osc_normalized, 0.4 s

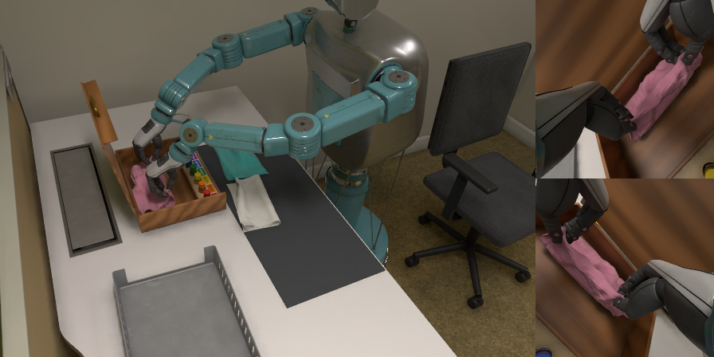R 728 -70 62, -2 -2 -100, 99 15 -2, 0, tips 19 38 122, 22 52 124, 5 45 124. L 727 80 62, -3 2 -100, -99 16 3, 0, tips 17 -35 124, 21 -49 125, 4 -45 125. Base. Camera 918 1064 955, -36 -67 -65, -90 43 5

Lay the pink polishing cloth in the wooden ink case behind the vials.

[-0.104, -0.002, -0.071, -0.017, 0.131, 0.001, 1.00, 0.000, 0.000, 0.000, 0.000, 0.000, 0.000, 0.000, 0.000, 0.000, -0.108, 0.006, -0.066, 0.031, 0.130, -0.001, 1.00, 0.000, 0.000, 0.000, 0.000, 0.000, 0.000, 0.000, 0.000, 0.000, 0.000, 0.000, 0.000]
